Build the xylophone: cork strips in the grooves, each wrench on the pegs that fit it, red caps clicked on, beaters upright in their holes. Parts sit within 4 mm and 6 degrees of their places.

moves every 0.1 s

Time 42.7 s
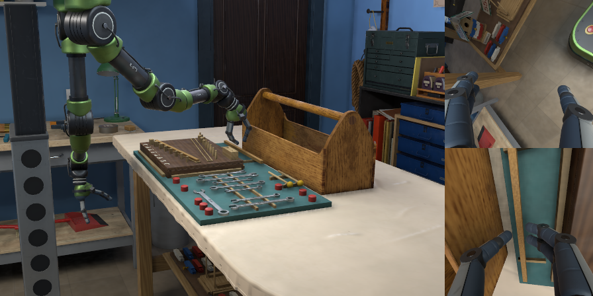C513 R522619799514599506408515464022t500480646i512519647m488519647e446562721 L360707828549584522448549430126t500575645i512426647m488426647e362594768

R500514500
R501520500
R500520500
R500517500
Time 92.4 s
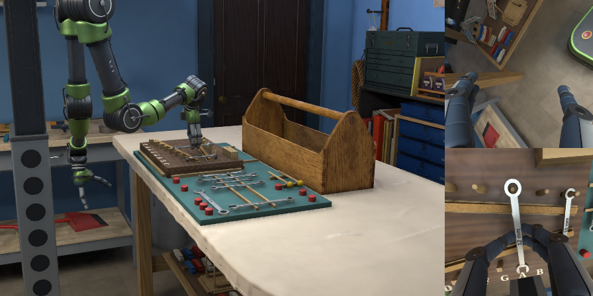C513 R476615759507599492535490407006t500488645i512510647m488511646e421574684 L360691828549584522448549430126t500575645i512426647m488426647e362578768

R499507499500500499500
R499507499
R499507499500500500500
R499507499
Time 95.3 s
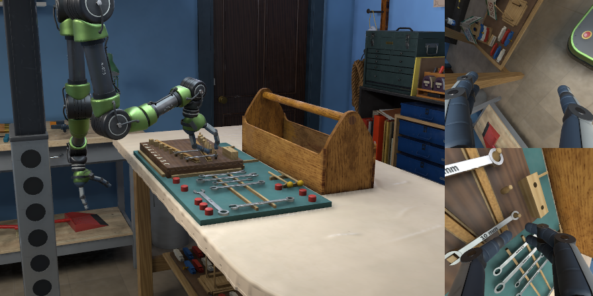C513 R493612734554583512584446498021t500480646i512519647m488518647e413577673 L360691828549584522448549430126t500575645i512426647m488426647e362578768

R520505453492449488500
R521505453491448491500
R522506455489448495500
R523506456488448498500
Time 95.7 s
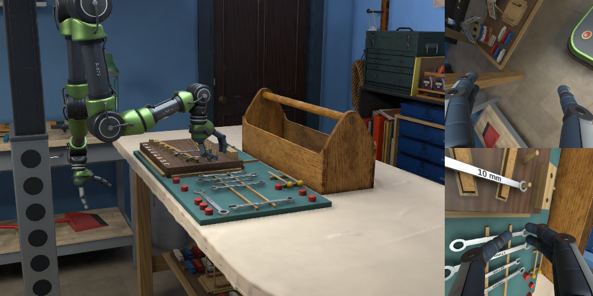C513 R500613720550579536564439546021t500480646i512519647m488518647e409577668 L360691828549584522448549430126t500575645i512426647m488426647e362578768

R522506458485449501500
R521506459483450504500
R519505460480451506500
R516505461478452508500
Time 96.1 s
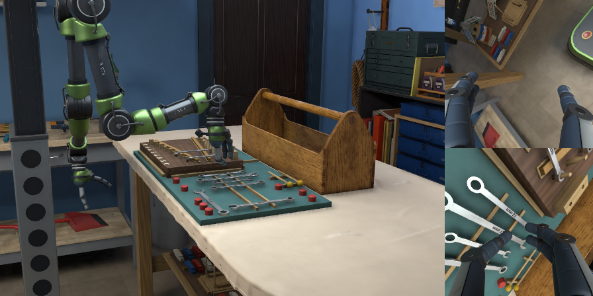C513 R506616707525587543530451582021t500480646i512519647m488518647e418576670 L360691828549584522448549430126t500575645i512426647m488426647e362578768

R512505463476454508500
R509506466475456507500
R508506471477462504500
R507505476481468502500
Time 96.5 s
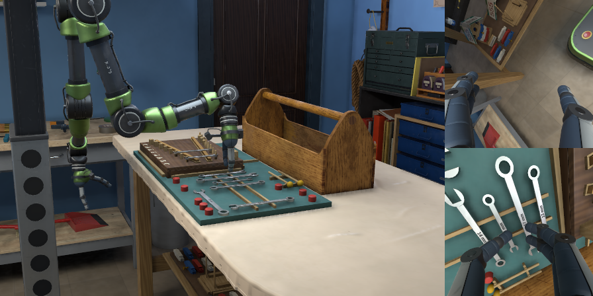C513 R510618695500597523484478596021t500480646i512519647m488518647e426574672 L360691828549584522448549430126t500575645i512426647m488426647e362578768

R506504483486477501500
R504503488490484500500
R502503493493490500500
R501502495496494499500
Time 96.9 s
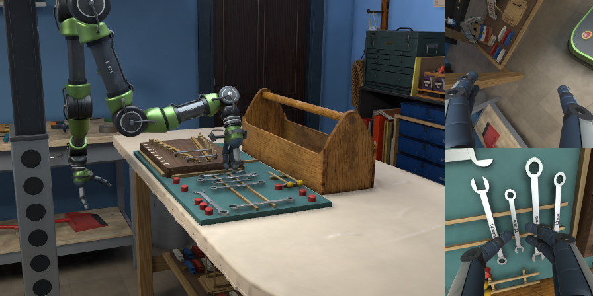C513 R512620691496599511467488594021t500480646i512519647m488518647e427574673 L360691828549584522448549430126t500575645i512426647m488426647e362578768

hold
hold
hold
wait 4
R500508500500499500500
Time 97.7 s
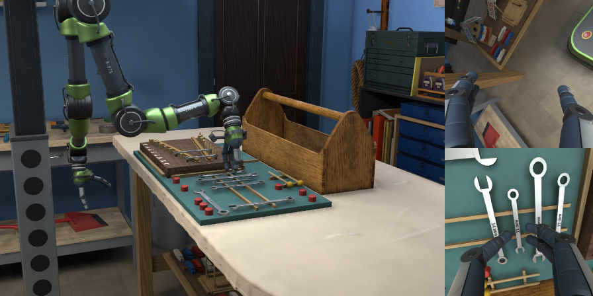C513 R512620691496599510465489593021t500480646i512519647m488518647e427574673 L360691828549584522448549430126t500575645i512426647m488426647e362578768

R500516500
R500523500
R500523499
R500519499
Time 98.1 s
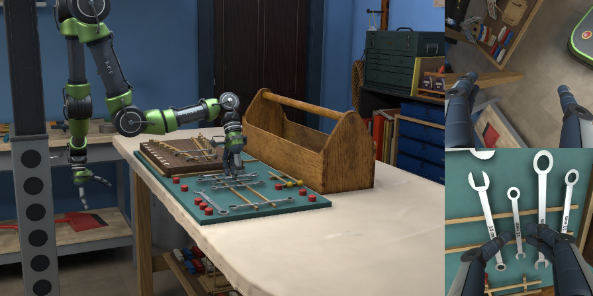C513 R512625691496599510464489593021t500480646i512519647m488518647e427574673 L360691828549584522448549430126t500575645i512426647m488426647e362578768

R500515499
R499511499
R499507500t500505500i500495500m500496500
R499504500t500506500i500494500m500495500
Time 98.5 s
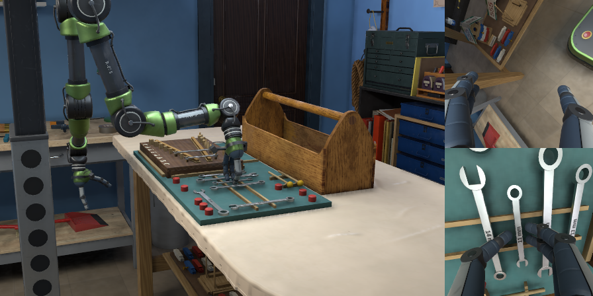C513 R512630691496599510464489593020t500481646i512518647m488518647e427574673 L360691828549584522448549430126t500575645i512426647m488426647e362578768

Rt500506500i500494500m500495500
Rt500506500i500494500m500495500
Rt500506500i500494500m500495500
Rt500501500i500499500m500495500
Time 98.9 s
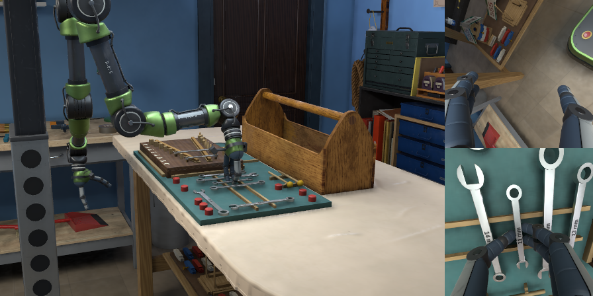C513 R512630691496599510464489593008t500487647i512512648m488513647e427574673 L360691828549584522448549430126t500575645i512426647m488426647e362578768

Rt500505498i500496498m500497499
Rt500511494i500491495m500493496
Rt500517491i500487494m500489494
Rt500517491i500487494m500488494
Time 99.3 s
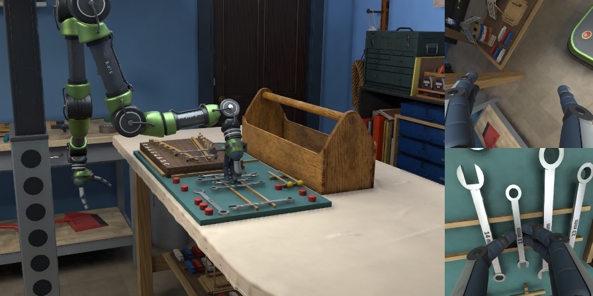C513 R512630691496599510464489593006t500489645i512511647m488512646e427574673 L360691828549584522448549430126t500575645i512426647m488426647e362578768

R499498499t500516493
R498491501502503500500t500515493
R496484503505508500500
R494479510510518500500
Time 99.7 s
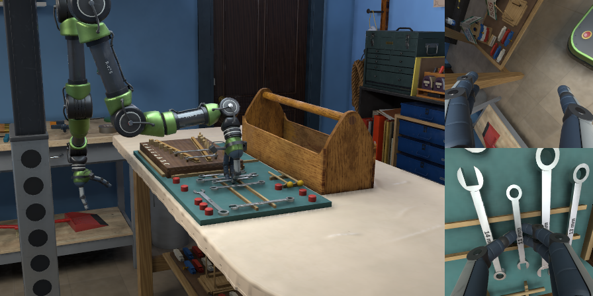C513 R512629691496599511465489593005t500489645i512511647m488512646e426574673 L360691828549584522448549430126t500575645i512426647m488426647e362578768

R491477516514528500500
R490479522518537498500
R489481526521542497500
R488484527522544495500
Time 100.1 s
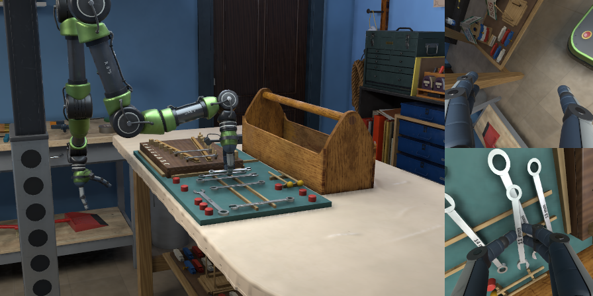C513 R510622698506596528499472596005t500489645i512511647m488512646e425575672 L360691828549584522448549430126t500575645i512426647m488426647e362578768

R486486528522545494500
R483487529521546493500
R481488530519547493500
R479489532516548494500
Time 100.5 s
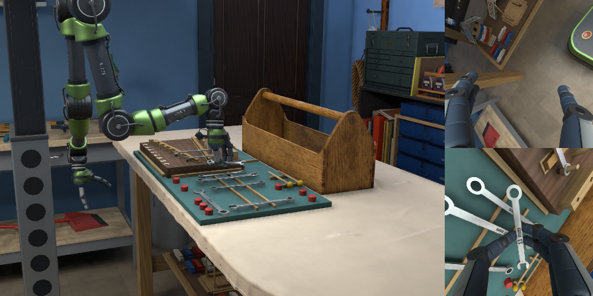C513 R506618708530586541540450577005t500489645i512511647m488512646e416576669 L360691828549584522448549430126t500575645i512426647m488426647e362578768

R479489533514549496500
R479490535512550499500
R479490535511551502500
R480491536509551505500
